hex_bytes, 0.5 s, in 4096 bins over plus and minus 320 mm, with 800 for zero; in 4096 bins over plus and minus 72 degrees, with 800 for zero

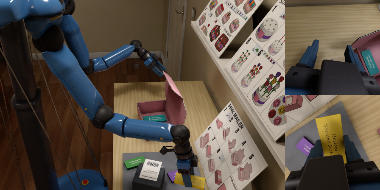R 203 924 825, 25 97 -7, -28 0 -96, 52. L 130 848 1595, 72 67 -19, -24 -1 -97, 65. Base. Camera 1049, 1 54 84, 100 -1 0

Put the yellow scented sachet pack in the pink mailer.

6B05BB79D8468016FF8288008008008008008004FC800800800
